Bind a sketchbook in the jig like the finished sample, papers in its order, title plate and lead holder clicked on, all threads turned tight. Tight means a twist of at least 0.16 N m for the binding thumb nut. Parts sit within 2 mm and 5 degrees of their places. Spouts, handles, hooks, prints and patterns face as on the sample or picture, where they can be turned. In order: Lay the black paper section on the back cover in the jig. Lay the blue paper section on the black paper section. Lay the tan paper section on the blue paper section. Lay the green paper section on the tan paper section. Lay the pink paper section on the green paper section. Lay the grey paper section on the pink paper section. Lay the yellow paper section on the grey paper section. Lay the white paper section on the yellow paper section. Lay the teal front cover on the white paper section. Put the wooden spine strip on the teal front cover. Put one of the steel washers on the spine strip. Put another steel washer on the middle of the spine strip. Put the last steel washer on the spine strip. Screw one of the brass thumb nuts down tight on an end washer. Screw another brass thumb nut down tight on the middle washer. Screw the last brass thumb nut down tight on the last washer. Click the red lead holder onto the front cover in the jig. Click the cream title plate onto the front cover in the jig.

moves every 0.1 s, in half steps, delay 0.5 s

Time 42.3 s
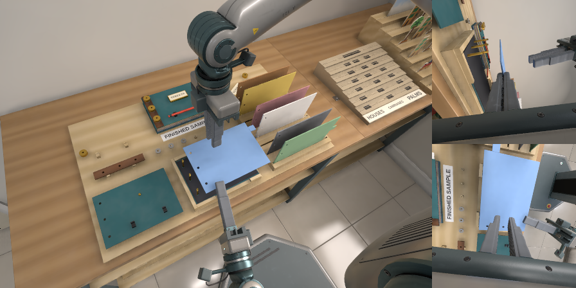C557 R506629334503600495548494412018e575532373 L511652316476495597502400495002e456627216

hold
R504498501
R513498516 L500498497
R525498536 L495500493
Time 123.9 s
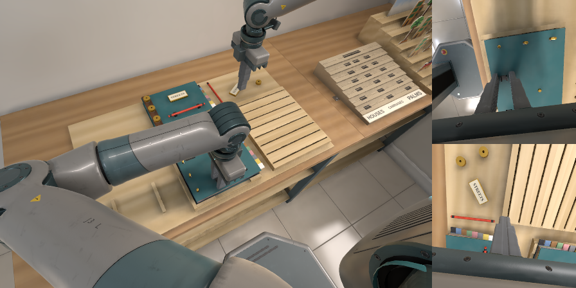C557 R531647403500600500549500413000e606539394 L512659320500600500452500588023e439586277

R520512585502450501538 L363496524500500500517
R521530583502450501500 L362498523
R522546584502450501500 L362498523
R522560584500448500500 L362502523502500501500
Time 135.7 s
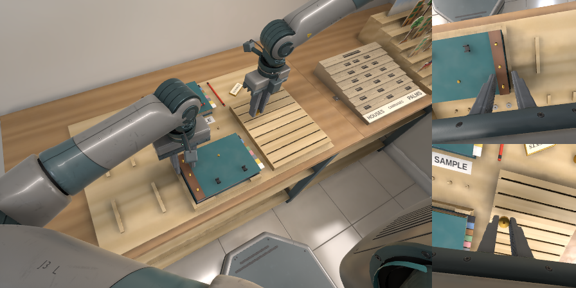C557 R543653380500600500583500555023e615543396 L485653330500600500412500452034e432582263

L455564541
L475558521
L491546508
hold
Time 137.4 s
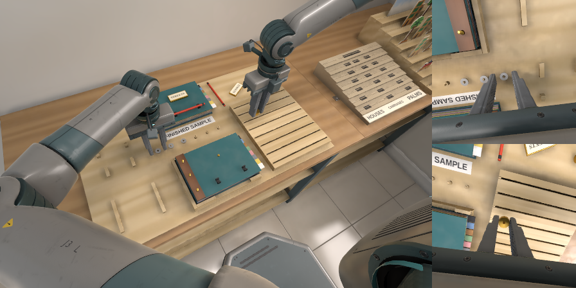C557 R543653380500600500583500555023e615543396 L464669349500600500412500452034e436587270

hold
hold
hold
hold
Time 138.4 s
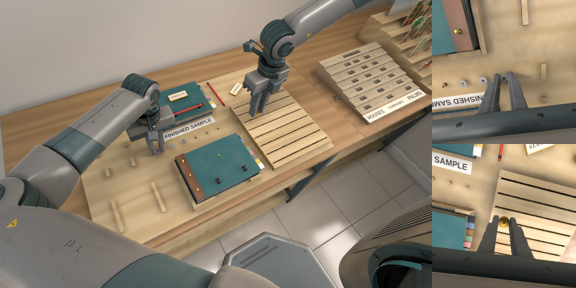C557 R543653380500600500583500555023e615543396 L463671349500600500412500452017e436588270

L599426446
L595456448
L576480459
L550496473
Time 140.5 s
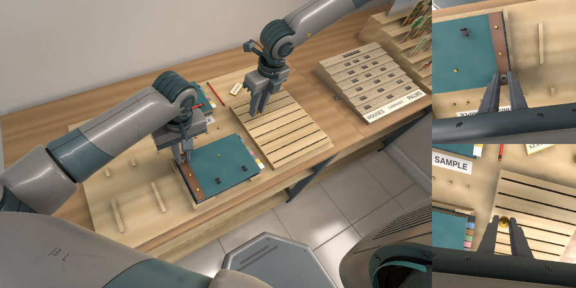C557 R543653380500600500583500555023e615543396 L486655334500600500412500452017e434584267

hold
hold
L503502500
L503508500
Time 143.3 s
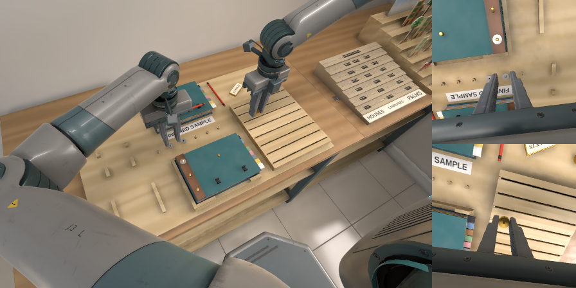C557 R543653380500600500583500555023e615543396 L475660353501600499412500452026e439584277

hold
hold
hold
hold
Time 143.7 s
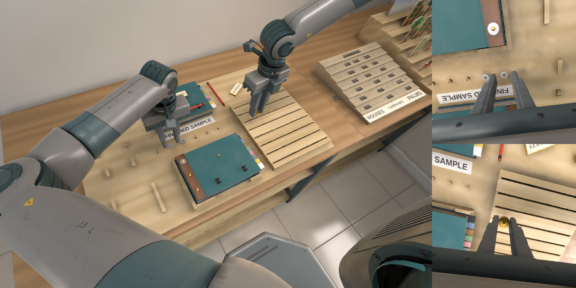C557 R543653380500600500583500555023e615543396 L474666355500600500412500452032e440587277

hold
L501506498
L501514498498502499500
L501522498
L501524498
hold
L501508498
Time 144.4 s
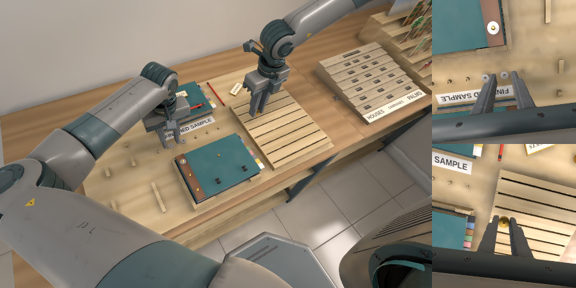C557 R543653380500600500583500555023e615543396 L474666355500600501412500452032e440587277

L501502498
hold
L501498498502500501468
L501498498
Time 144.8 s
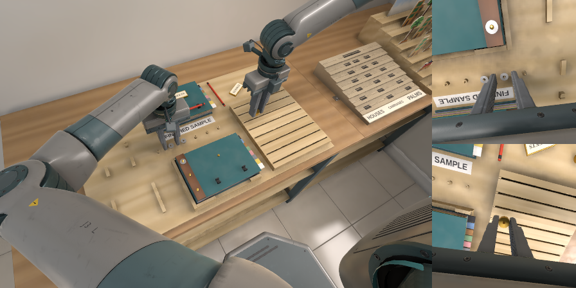C557 R543653380500600500583500555023e615543396 L474670355500600500412500452032e440589278

hold
hold
hold
hold
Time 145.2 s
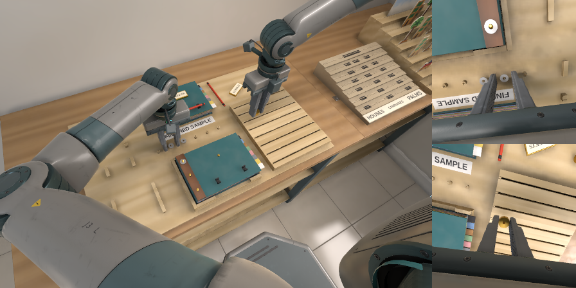C557 R543653380500600500583500555023e615543396 L474671355500600500412500453032e440589277

L502480497e498486509
L505458494
L515424478
L526404457
L544402425
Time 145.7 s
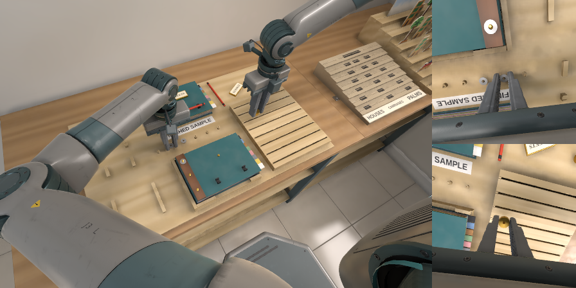C557 R543653380500600500583500555023e615543396 L474671355500600500412500453017e440589277

L559418401
L569452384
L571484382e485500455
L560504399496500499500
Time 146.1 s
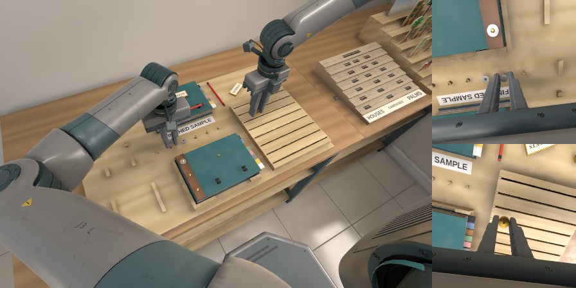C557 R543653380500600500583500555023e615543396 L475662352500600501412500453017e438585276

L545512424
L529510454
L517504475
hold
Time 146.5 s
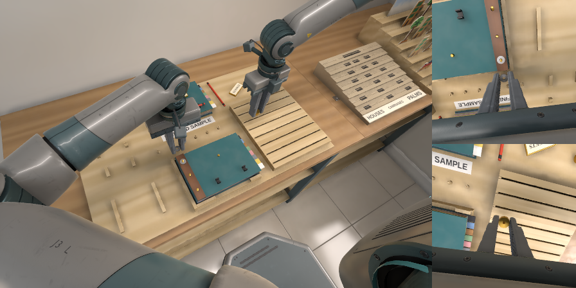C557 R543653380500600500583500555023e615543396 L484653337499600501412500453017e434582268

hold
hold
hold
L505500494
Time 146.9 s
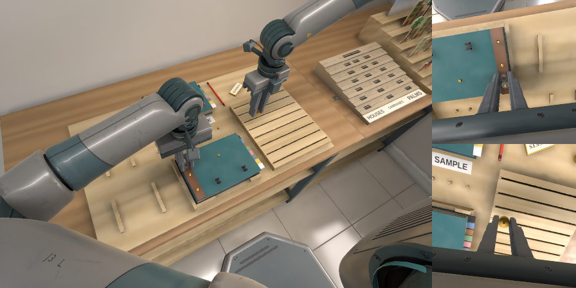C557 R543653380500600500583500555023e615543396 L489654328500600500412500453017e433583265

L508500486
L512502479
L516502474501498498500
L513502477
L510504485
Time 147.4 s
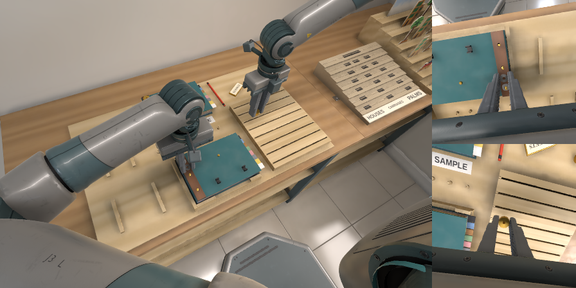C557 R543653380500600500583500555023e615543396 L490654327500600499412500453017e433583264

L506506492500500500500
L504508498
L503508500
L503506500
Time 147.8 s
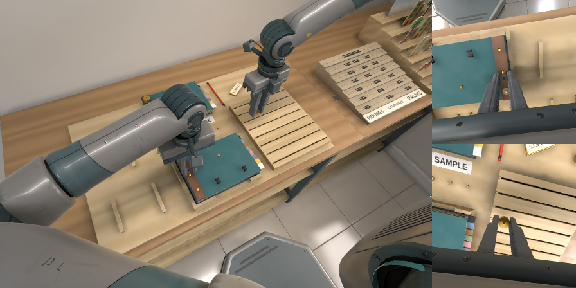C557 R543653380500600500583500555023e615543396 L491655324500600500412500452017e433584262

L501504498
hold
hold
hold
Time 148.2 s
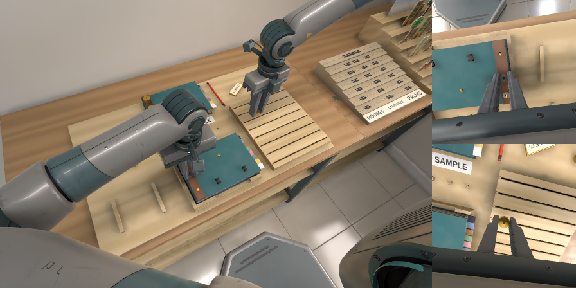C557 R543653380500600500583500555023e615543396 L492656323501600500412500452017e433585262

L503504500
L503508500
L503510500
L503508500
hold
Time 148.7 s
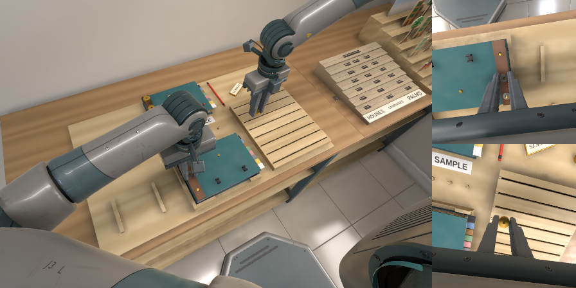C557 R543653380500600500583500555023e615543396 L491657323500600500412500452017e433585262

L501502498500500500510
L501500498500500500509
hold
hold
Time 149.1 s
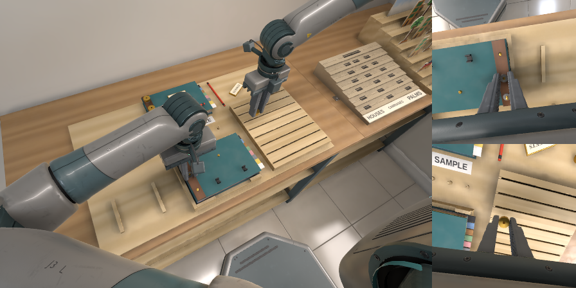C557 R543653380500600500583500555023e615543396 L492658323500600500412500452017e433586262

hold
hold
L502478501
L501460508
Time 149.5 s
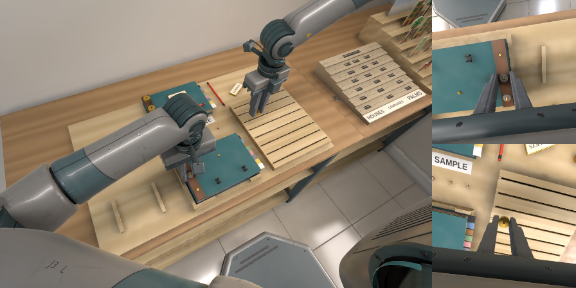C557 R543653380500600500583500555023e615543396 L491659323500600500412500452026e433586262

L496450527
L490456554
L483470586
L477484609
L473500624e529492582
L471516630
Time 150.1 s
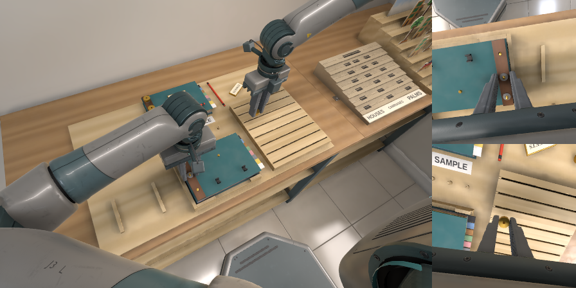C557 R543653380500600500583500555023e615543396 L491656324501600500412500452026e433584263

L473534624
L477550609503500502506
L482562580
L490564551
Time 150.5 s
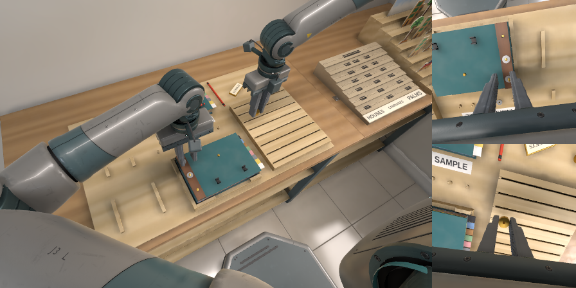C557 R543653380500600500583500555023e615543396 L489652337501600500412500452026e436582272

L494556526
L498542512502500501500
L500526503
hold
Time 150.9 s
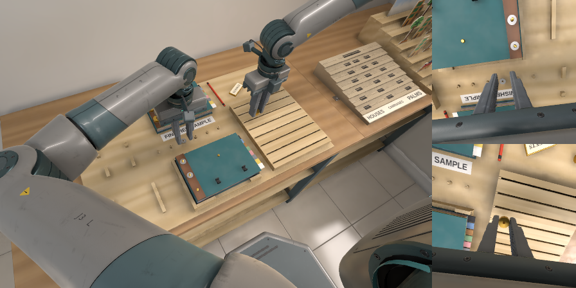C557 R543653380500600500583500555023e615543396 L485657355501600499412500452032e442584284

hold
hold
L501498498
hold
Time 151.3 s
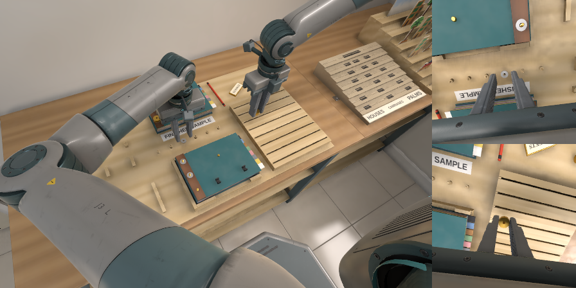C557 R543653380500600500583500555023e615543396 L484665360500600500412500452032e444588285

hold
hold
hold
hold
L500496497
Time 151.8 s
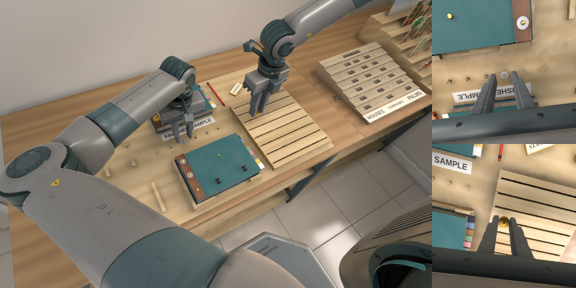C557 R543653380500600500583500555023e615543396 L483666360500600500412500452032e444589285

hold
hold
L501498498
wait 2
L501506498
L501514498
L501522498
L501524498
L501518498
L501510498
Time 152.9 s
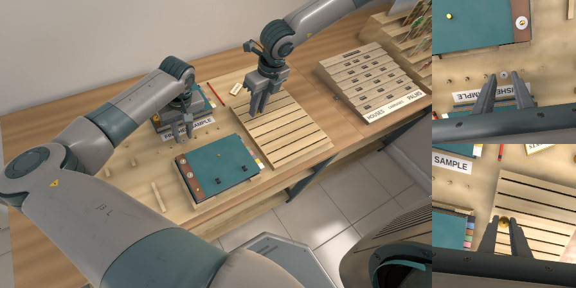C557 R543653380500600500583500555023e615543396 L483666360500600500412500452032e444588285

hold
hold
L501498498500500500468
hold
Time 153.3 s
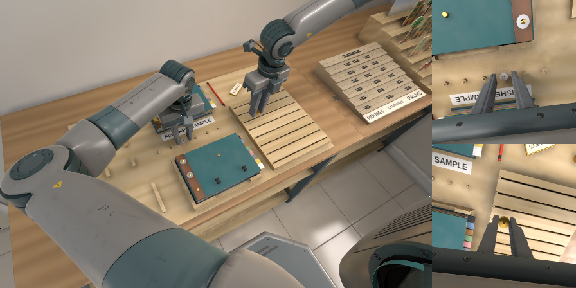C557 R543653380500600500583500555023e615543396 L483670360500600500412500452032e445590285

hold
hold
hold
hold
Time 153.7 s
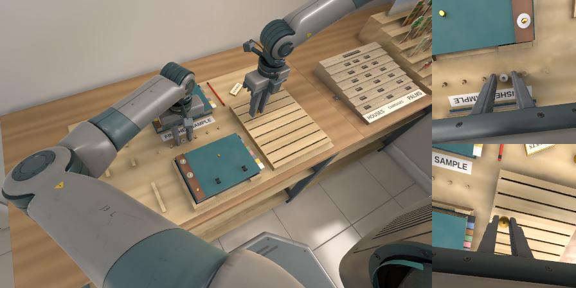C557 R543653380500600500583500555023e615543396 L483671360500600500412500452017e445591285

L502484497
L503468492
L509442476e482468491
L514420457
L522406428
L528402404
L533420388
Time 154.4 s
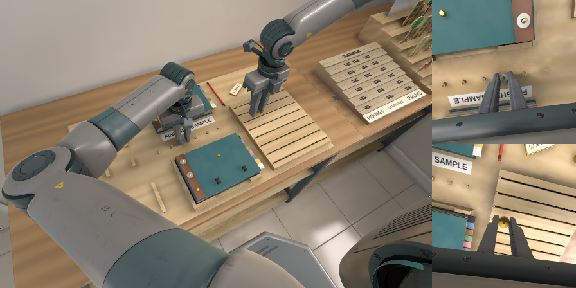C557 R543653380500600500583500555023e615543396 L483670360500600500412500452017e445590285

L535442379
L537470376
L537492376
L536510381e481510437
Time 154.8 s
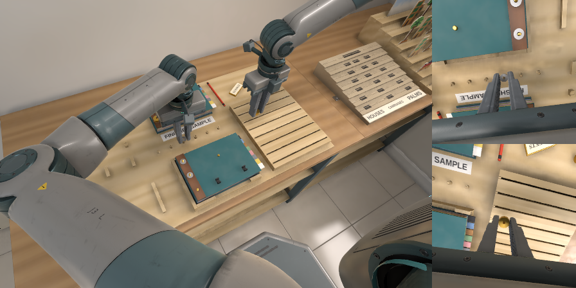C557 R543653380500600500583500555023e615543396 L485658354500600501412500452017e440584280

L533522388e485514439
L528526410e489512453
L521520435e493512467
L513512462
